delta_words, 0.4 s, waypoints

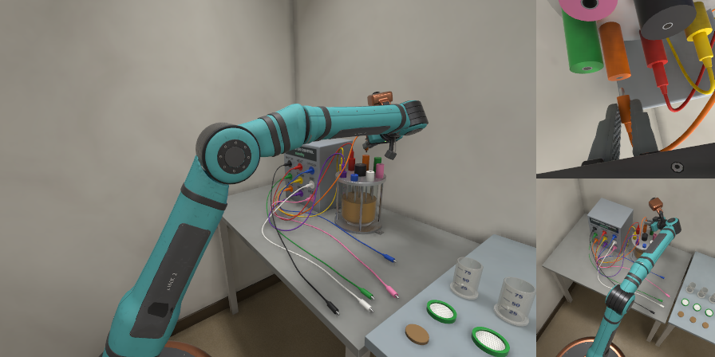R 370 197 927, -17 50 85, -98 0 -20, 12. Base. Camera 1251, -2 31 95, 100 7 0

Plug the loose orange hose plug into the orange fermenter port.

R down 15 tipaway 0 close 12 B500500500
